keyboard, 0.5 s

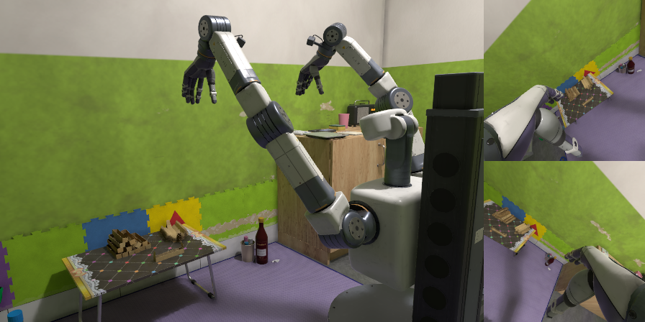R 259 -7 1328, 0 100 0, -58 0 81, 96, tips 15 -12 123, 21 106 124, 4 106 125, -13 107 122, -28 104 102. L -119 10 1093, 0 100 0, 58 0 -81, 96, tips 15 12 123, 21 -106 124, 4 -106 125, -13 -107 122, -28 -104 102. Base. Camera 966, -1 19 98, 100 3 0

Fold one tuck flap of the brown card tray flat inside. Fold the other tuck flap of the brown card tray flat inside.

B 0 45 0.3
